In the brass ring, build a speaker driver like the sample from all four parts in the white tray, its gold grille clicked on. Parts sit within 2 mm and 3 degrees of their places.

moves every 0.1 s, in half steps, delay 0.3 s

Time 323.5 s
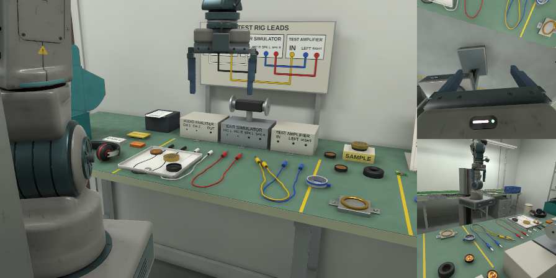C517 R507531434500600500600500491110e447450373

hold
R501500503
R500500512499496497500
R499504529497490493500
R497508552497482489500
R494516573497476486500
R488526591494470487500e490510575
R481540605492464486500e496516588
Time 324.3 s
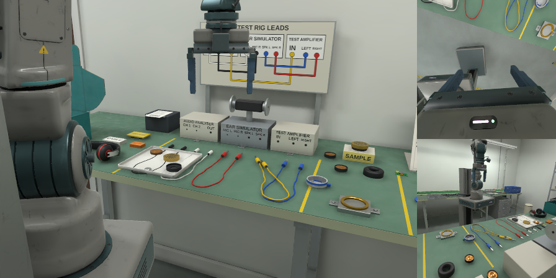C517 R507532437502600499600498494110e446450376

R476558614493460489500e499522595
R464576618492456493500e502530602
R456592620494456499500e510538604
R447606615496456502500e517544601
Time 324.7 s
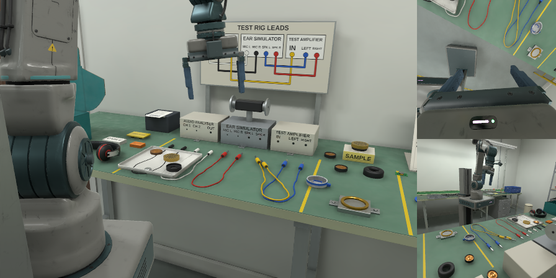C517 R505538456512599496598489517110e445452392

R439614606497456505500e522550592
R435614594498460511500e527554584
R434608579501464514500e529554573
R436596564502470515500e530548560
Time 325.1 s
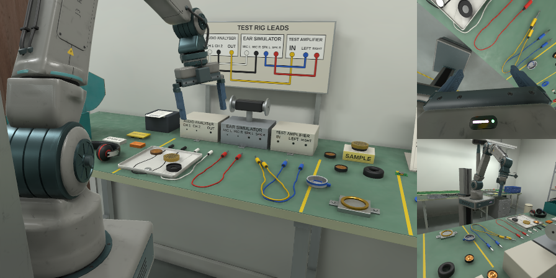C517 R496557481515599495587489548110e447460415

R442580549503476514500e528542547
R455560536504482512500e522534534
R468540523504488509500e515524521
R481520512501494505500
